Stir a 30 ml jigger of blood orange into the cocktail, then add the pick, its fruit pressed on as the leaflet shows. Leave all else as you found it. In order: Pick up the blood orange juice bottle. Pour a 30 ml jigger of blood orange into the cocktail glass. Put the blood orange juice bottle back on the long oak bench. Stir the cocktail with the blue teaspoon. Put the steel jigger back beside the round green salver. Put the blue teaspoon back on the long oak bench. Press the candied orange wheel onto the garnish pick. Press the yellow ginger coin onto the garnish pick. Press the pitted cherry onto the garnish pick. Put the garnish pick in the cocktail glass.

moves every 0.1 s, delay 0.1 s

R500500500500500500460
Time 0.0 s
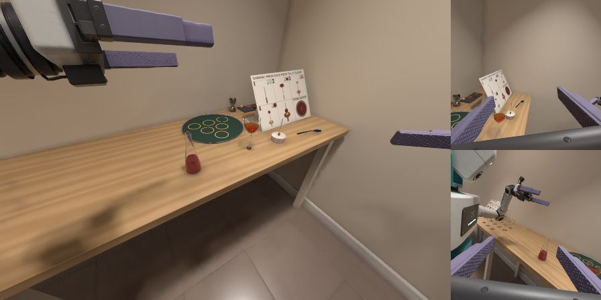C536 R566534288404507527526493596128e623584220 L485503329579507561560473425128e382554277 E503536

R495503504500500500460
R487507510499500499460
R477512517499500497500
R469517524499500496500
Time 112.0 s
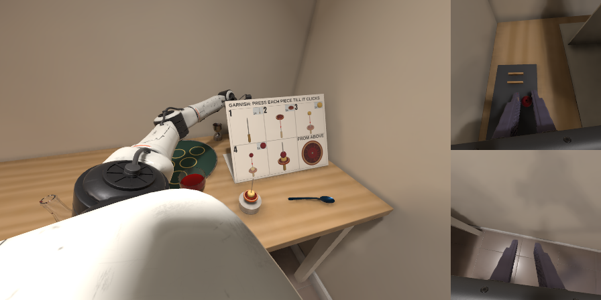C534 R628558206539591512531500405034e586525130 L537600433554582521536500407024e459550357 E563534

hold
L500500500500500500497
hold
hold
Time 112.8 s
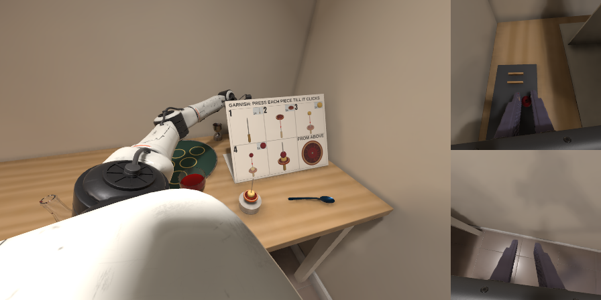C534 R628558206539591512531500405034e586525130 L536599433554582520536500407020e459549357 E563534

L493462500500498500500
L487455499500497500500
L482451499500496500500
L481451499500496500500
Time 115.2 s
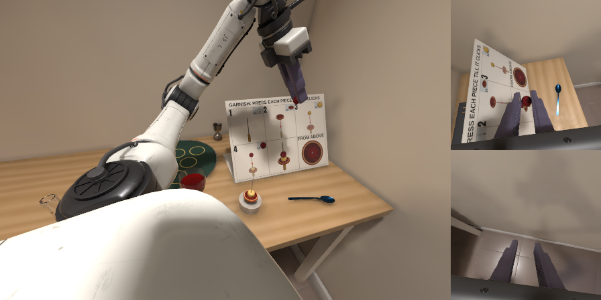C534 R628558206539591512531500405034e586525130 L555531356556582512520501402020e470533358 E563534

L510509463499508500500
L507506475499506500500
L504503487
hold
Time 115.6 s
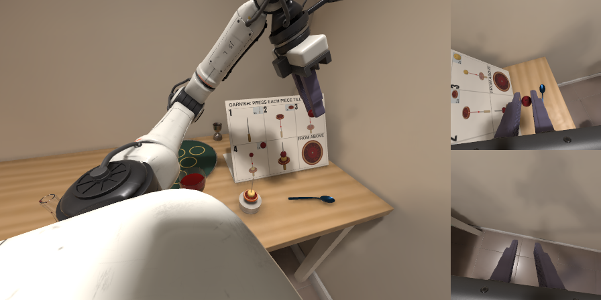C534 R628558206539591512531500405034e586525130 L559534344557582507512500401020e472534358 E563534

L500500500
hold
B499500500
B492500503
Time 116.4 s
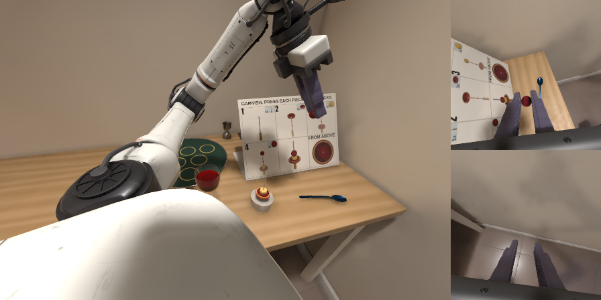C534 R628558206539591512531500405034e586525130 L559534344557582507512500401020e472534357 E563534

B441498530
B439498531
B439498531
B444499528
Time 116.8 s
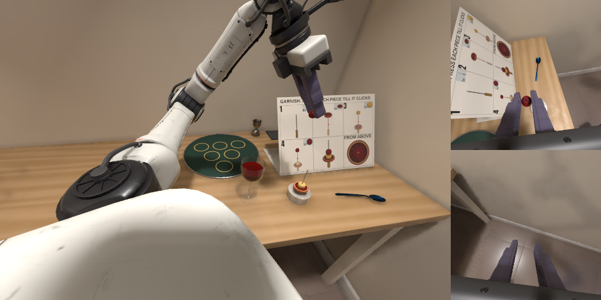C534 R628558206539591512531500405034e586525130 L558534344557582507512500401020e472534358 E563534

B452499525
B462499520
B474499513
L502501500 B487500506
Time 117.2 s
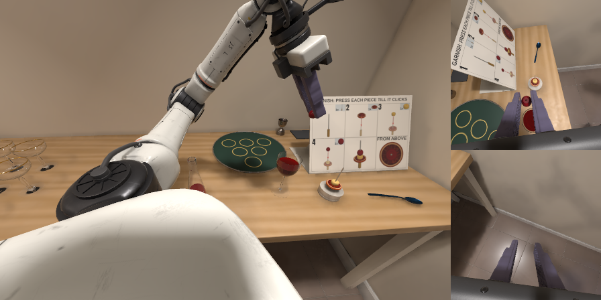C534 R628557206539591512531500405034e587525131 L558534344557582507512500401020e473534358 E563534

hold
hold
hold
hold
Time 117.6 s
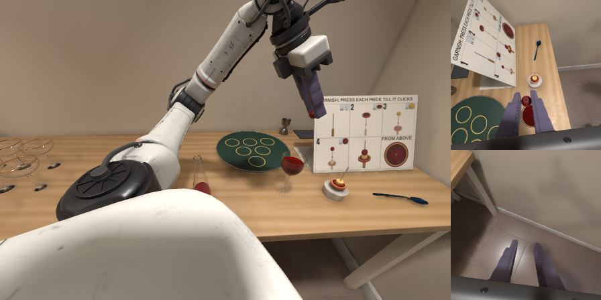C534 R628558206539591512531500405034e586525130 L559534344557582507512500401020e472534358 E563534

hold
hold
L507503497500496500500
L514507494500491500500
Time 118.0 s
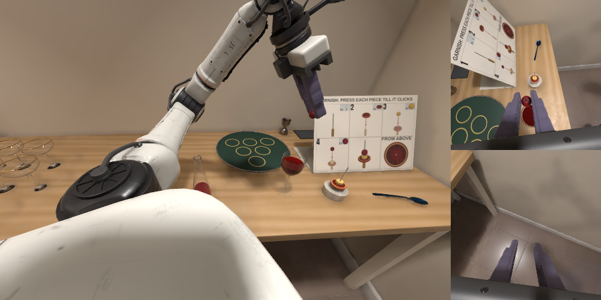C534 R628558206539591512531500405034e586525130 L560535344557582508514500401020e474534358 E563534

L524513491500485500500
L530517489500480500500e528491495
L535522486500476500500e533486492
L537525485500475499500e538487489
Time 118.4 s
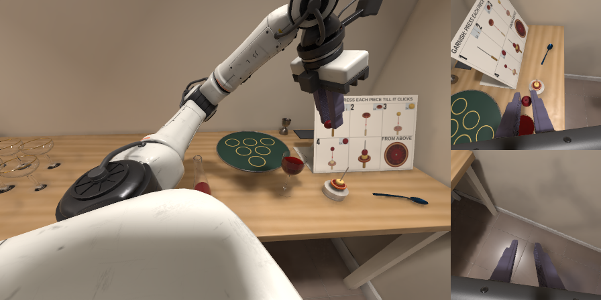C534 R628558206539591512531500405034e586525130 L572542339552582524542500409020e486531355 E563534

L536529485500476499500e540489486
L533533486500478500500e537491485
L525539489500483500500
L516541493500489499500
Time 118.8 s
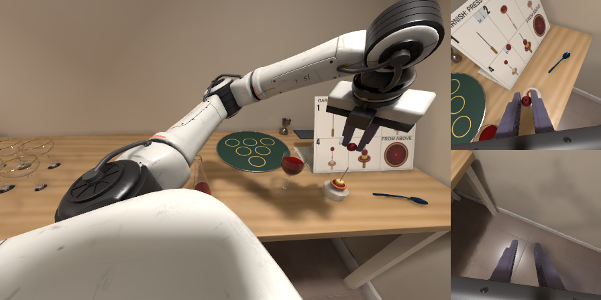C534 R628558207539591512531500405034e586525131 L586557333541582539568500427020e502528349 E563534

L507536497500496499500
L500525500500501499500
L498513500
hold
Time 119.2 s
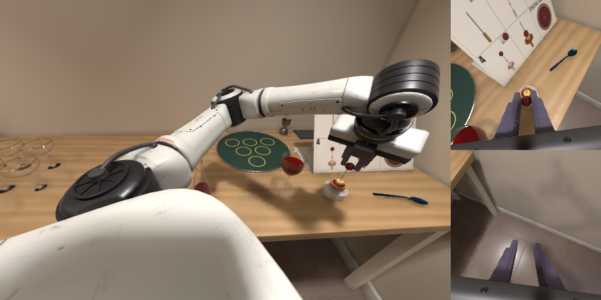C534 R628558206539591512531500405034e586525130 L587568333541582540570500429020e503533350 E563534

hold
hold
hold
hold
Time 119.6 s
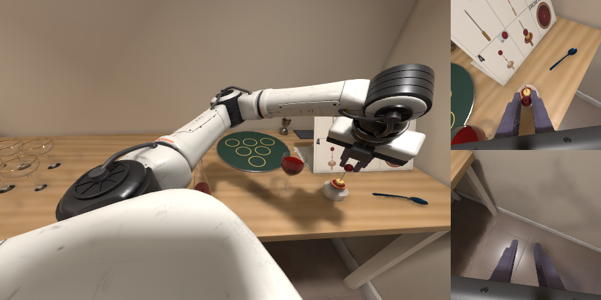C534 R628558206539591512531500405034e586525130 L587568332541582540570499429020e502534350 E563534

L501499501
hold
L501500500
hold
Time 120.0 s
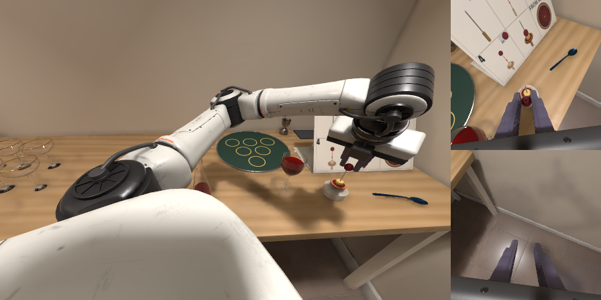C534 R628558206539591512531500405034e586525130 L588568333541582540570499429020e502533350 E563534

hold
L505501505
L511501510
L515502514
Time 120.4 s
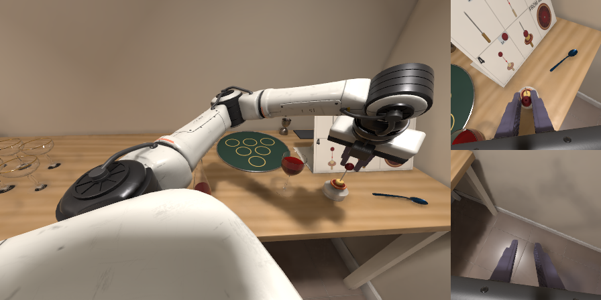C534 R628558206539591512531500405034e586525130 L590568335541582540570499429020e503534349 E563534

L516503515
L512505512500500500500
L507506507
L503504503
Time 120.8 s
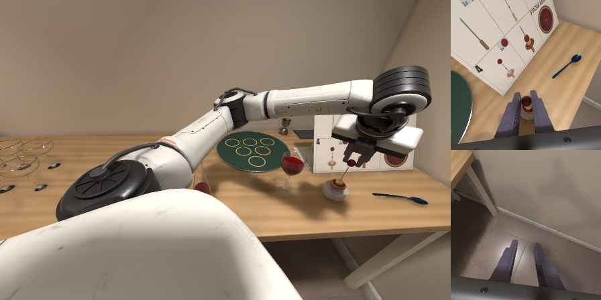C534 R628558206539591512531500405034e586525130 L595570340541582540570500429020e505535349 E563534

hold
hold
hold
L500501500
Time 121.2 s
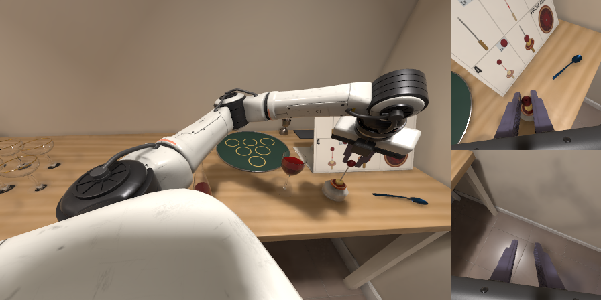C534 R628558206539591512531500405034e586525130 L595571340541582540570500429020e504535349 E563534

L500502500
L500503500
L500504500
L500504501
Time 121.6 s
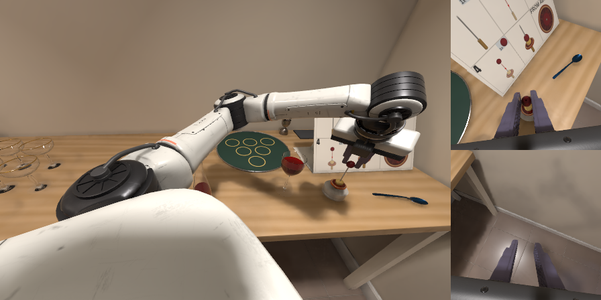C534 R628558206539591512531500405034e586525130 L595572340541582540570500429020e504536349 E563534

L500504501
hold
hold
hold
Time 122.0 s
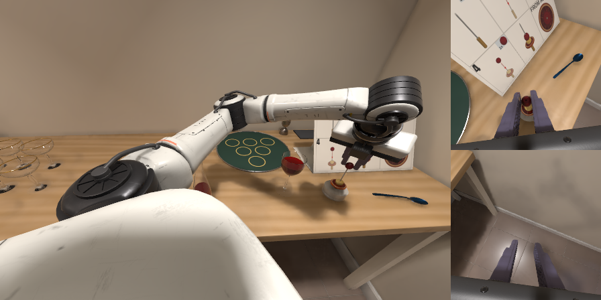C534 R628558206539591512531500405034e586525130 L595573340541582540570500429020e504536349 E563534

L500508500
L500516500
L500523500
L500525500
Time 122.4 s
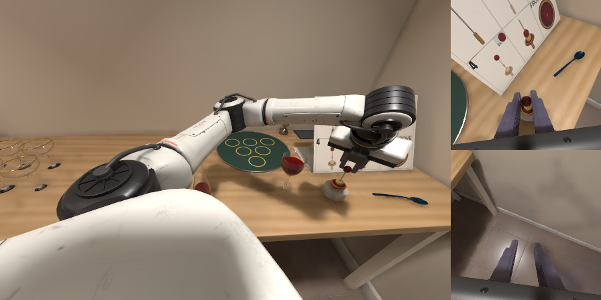C534 R628558206539591512531500405034e586525130 L595579340541582540570500429020e504539349 E563534

L500522499
L500516500500500500508
L500509500
hold
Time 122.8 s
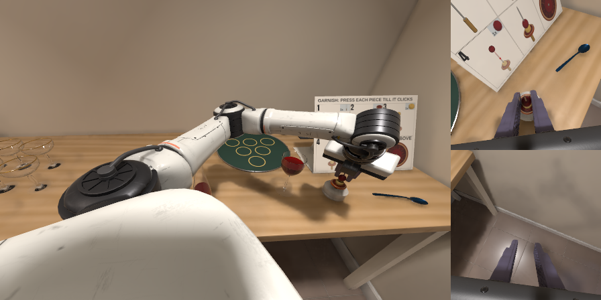C534 R628558206539591512531500405034e586525130 L595586340541582540570500429020e503542350 E563534

hold
L500499500
L500495500
L500491500
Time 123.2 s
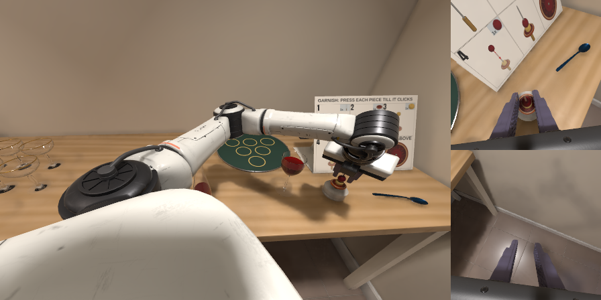C534 R628558206539591512531500405034e586525130 L595585340541582540570500429028e503542350 E563534

L500490500
L500491500
L500494499
hold
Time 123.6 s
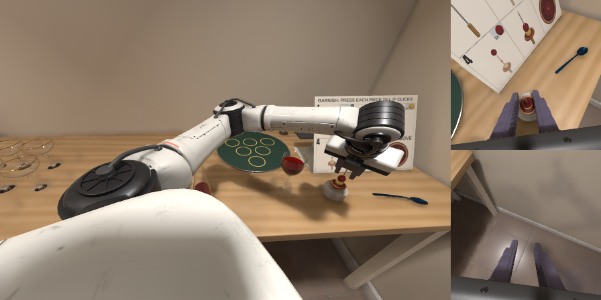C534 R628558206539591512531500405034e586525130 L595582340541582540570500429028e503540349 E563534

hold
hold
L500500501500500500481
hold
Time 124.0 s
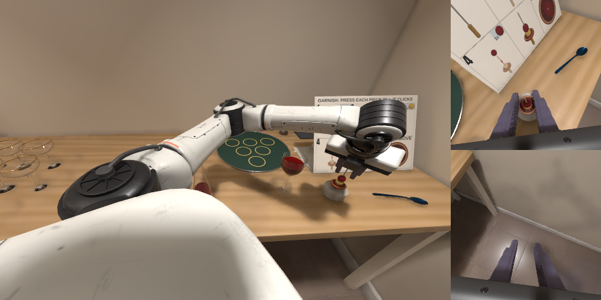C534 R628558206539591512531500405034e586525130 L595582340541582540570500429028e503540349 E563534

hold
hold
hold
hold
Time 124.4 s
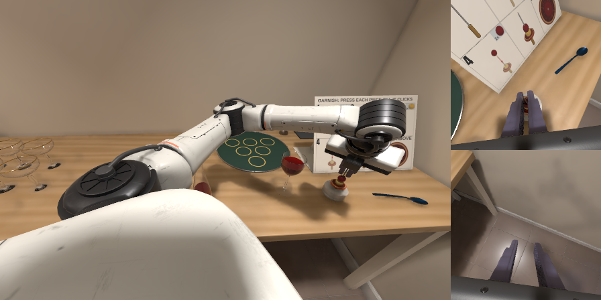C534 R628558206539591512531500405034e586525130 L595582340541582540570500429008e503540350 E563534

L500502500
L500505500
L500506500
L500505500
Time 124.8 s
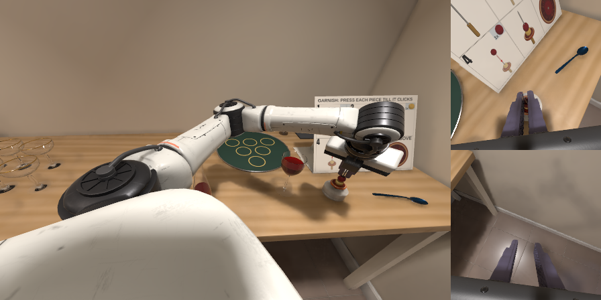C534 R628558206539591512531500405034e586525130 L596583340541582540570499429008e503541350 E563534

L500506499
L500507500
hold
L499507500
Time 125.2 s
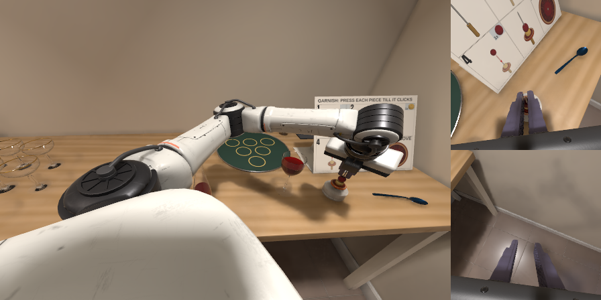C534 R628558207539591512531500405034e586525130 L596583340542581541570499429008e503541350 E563534

hold
hold
L500502500e501496500
L500498500500500501492
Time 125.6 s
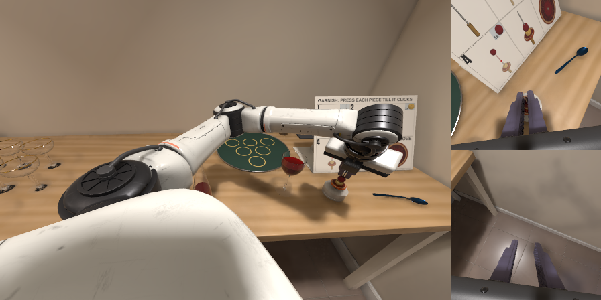C534 R628558206539591512531500405034e586525130 L596583340541581540570500429008e503540350 E563534

L500498500
L500498500
hold
hold
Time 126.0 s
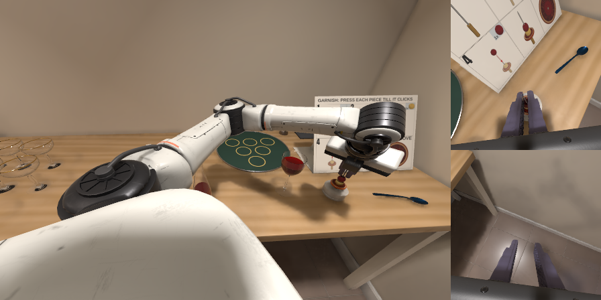C534 R628558206539591512531500405034e586525130 L595582340541582541570500429002e503540350 E563534

hold
L500498500
L500490500
L500480500
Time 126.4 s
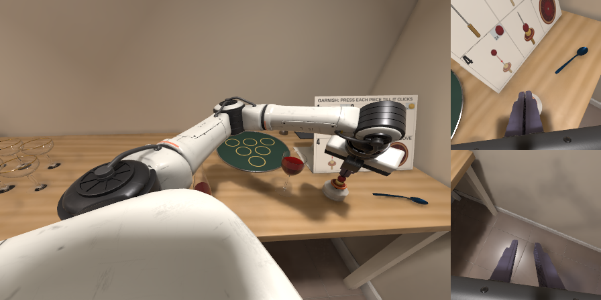C534 R628558206539591512531500405034e586525130 L595581340541582541570500429001e503539349 E563534

L498472500500501500500
L494466500500502500500
L486460501500504500500
L478457501500507500500
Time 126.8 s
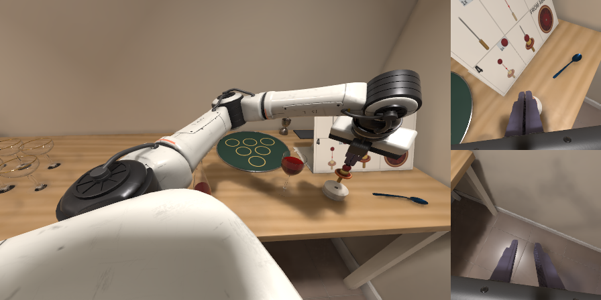C534 R628558206539591512531500405034e586525130 L592566340543582539568500426001e501533350 E563534

L473456501500509500500
L472457501500510501500
L469460501500510501500
L465464501499511501500
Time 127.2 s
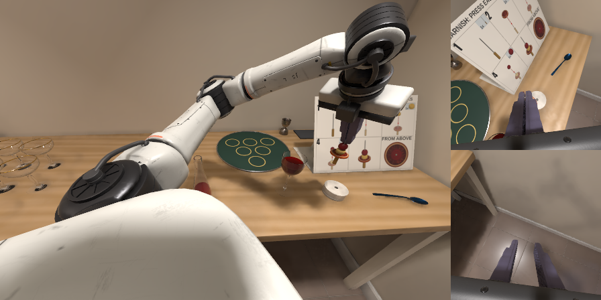C534 R628558206539591512531500405034e586525130 L580547341548582533556500417001e491527353 E563534

L459472501500513500500
L454482501500515500500
L453495502500515501500
L456504502500515501500
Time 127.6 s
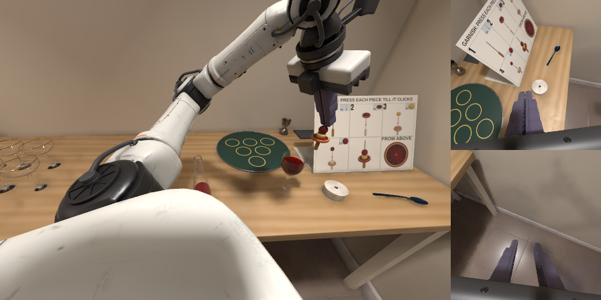C534 R628558206539591512531500405034e586525130 L561539341554581522537500407001e472528357 E563534

L465508501499512501500
L476508500499508501500
L489505500
L497502500
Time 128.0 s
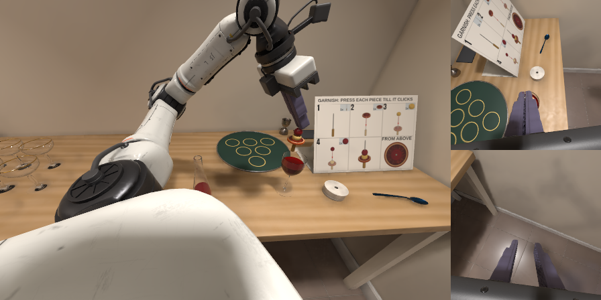C534 R628558206539591512531500405034e586525130 L550542341556582514525500403001e458532357 E563534

hold
hold
L506507502
L512515504
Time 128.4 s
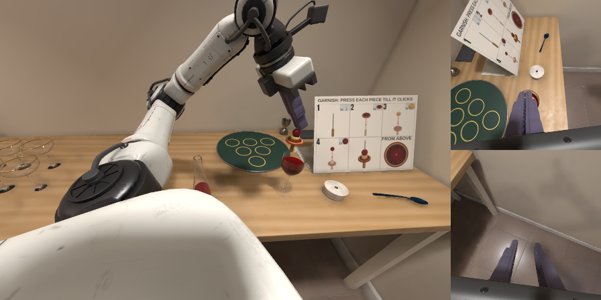C534 R628558206539591512531500405034e586525130 L551543342556582514525500403001e459533357 E563534

L512522503e494503500
L508526502e491504499
L503528501
L501529501
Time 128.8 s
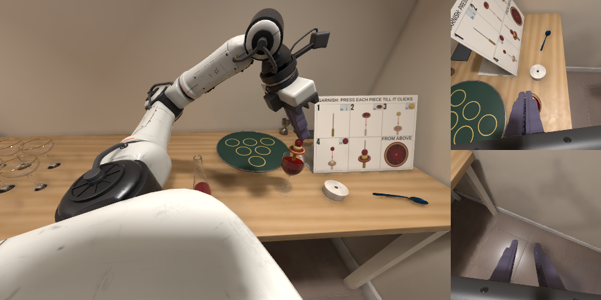C534 R628557206539591512531500405034e586525130 L554553343555582515525500403002e456534357 E563534

L499525500
L499520500
L500514500
L500509500
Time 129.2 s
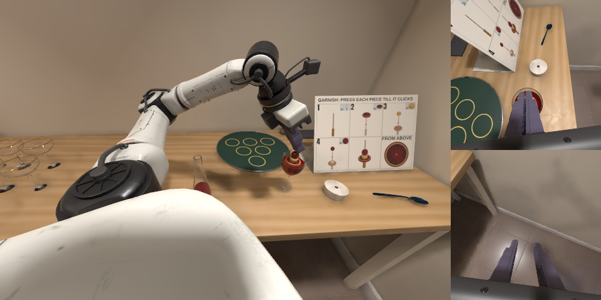C534 R628557206539591512531500405034e586524130 L554562343556582514525500403002e452537356 E563534

L500504500
L500502500500500500510
L500501500500500500509
hold
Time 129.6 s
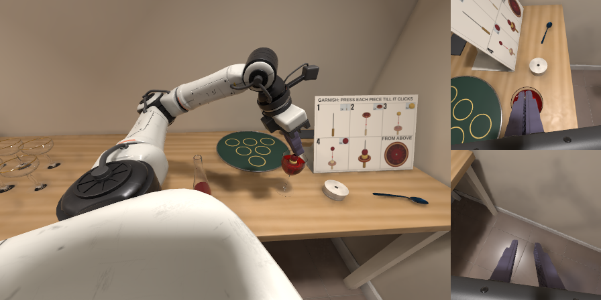C534 R628557206539591512531500405034e586524130 L554564343556582514525500403007e451537356 E563534

hold
hold
hold
hold
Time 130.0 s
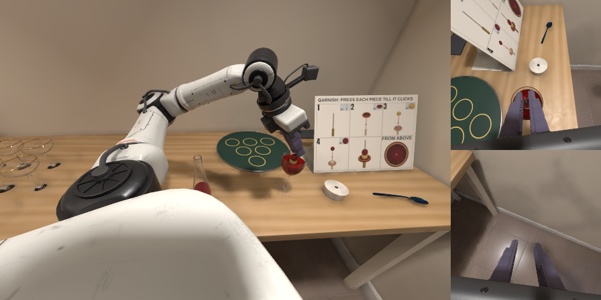C534 R628557206539591512531500405034e586524130 L554564343556582514525500403011e451537356 E563534

hold
hold
L500490500
L499479500
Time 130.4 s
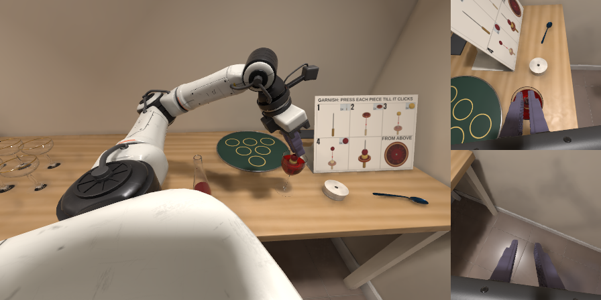C534 R628557206539591512531500405034e586524130 L554562343556582514525500403011e452537356 E563534

L498471499
L496466497500501500500
L492459493500503501500
L488456485500507502500
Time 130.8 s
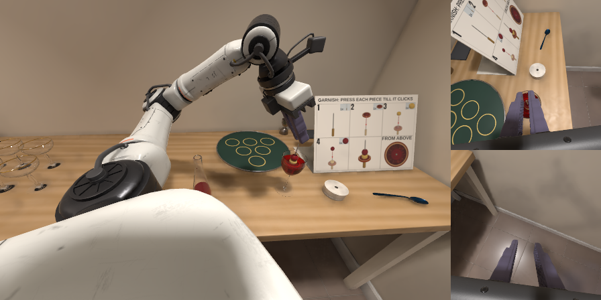C534 R628557206539591512531500405034e586524130 L552547341556582513523500403011e457533357 E563534

L485463471501514503500
L482474458501521505540
L479480452501525506540
L478483450501526506540e515484498
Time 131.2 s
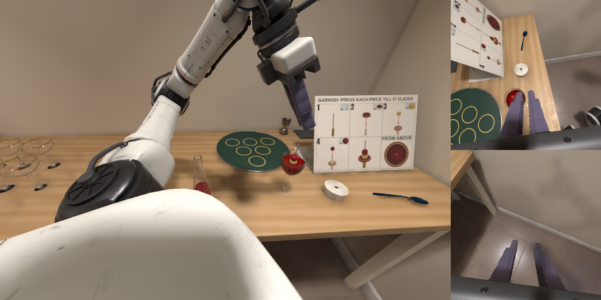C534 R628557206539591512531500405034e586524130 L544534325552585499495502400014e464528357 E563534

L478488450501526506540
L478494450501526506540
L479503453501525506536
L482509459500522506500
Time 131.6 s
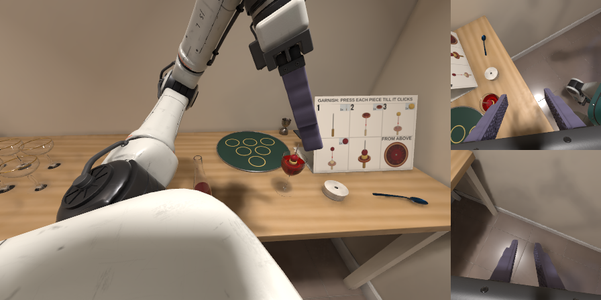C534 R628558206539591512531500405034e586525130 L535531304541590484458503409090e471523356 E563534

L486512470499516505500
L491512480499511503500
L495507490
L499502496500502501500
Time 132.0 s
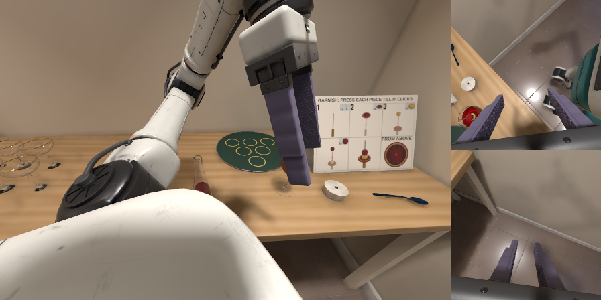C534 R628558206539591512531500405034e586525130 L530535295534591477443500418090e474523356 E563534

L500500499
hold
hold
hold
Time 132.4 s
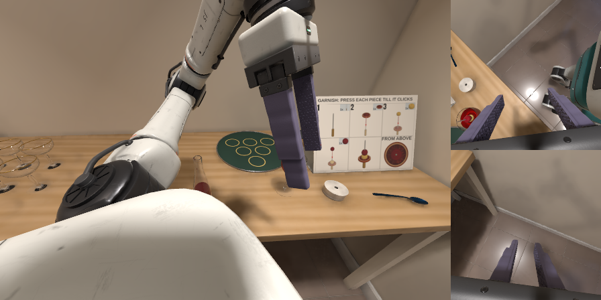C534 R628558206539591512531500405034e586525130 L530535294533591477443500418090e474523356 E563534

hold
hold
hold
hold
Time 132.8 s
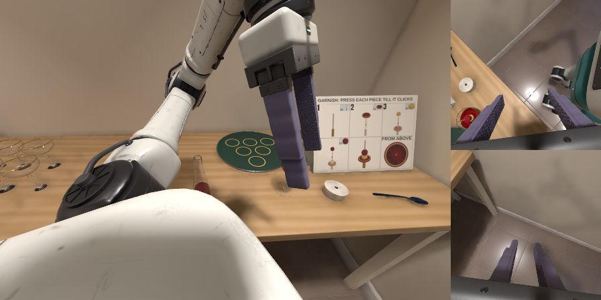C534 R628558206539591512531500405034e586525130 L530535294533591477443500418090e474523356 E563534

hold
hold
hold
hold
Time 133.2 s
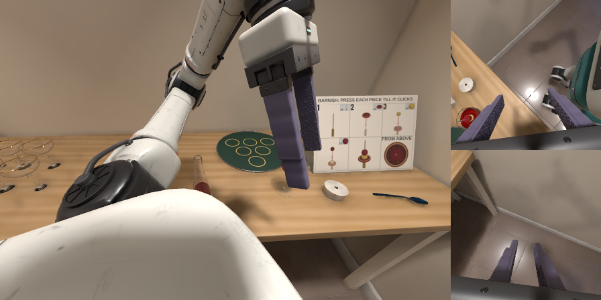C534 R628558206539591512531500405034e586525130 L530535294533591477443500418090e474523356 E563534

hold
hold
hold
hold
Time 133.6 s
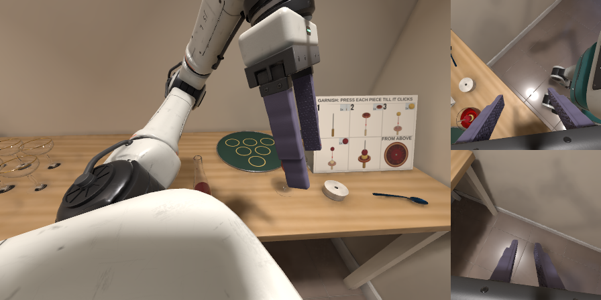C534 R628558206539591512531500405034e586525130 L530535294533591477443500418090e474523356 E563534

done
